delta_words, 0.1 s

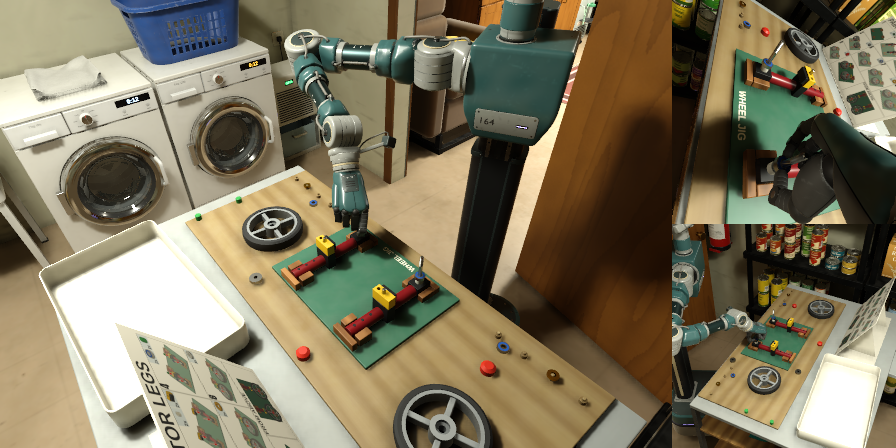R 20 641 751, 0 100 0, 12 0 -99, 8, tips 18 31 107, 18 61 108, 7 45 63, -10 43 56, -22 41 51. Base. Camera 703, -3 64 77, 100 5 0

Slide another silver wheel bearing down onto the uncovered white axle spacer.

R down 5 away 1 tipaway 0 close 8t499510495i502486492m500499501r500500500l500500500
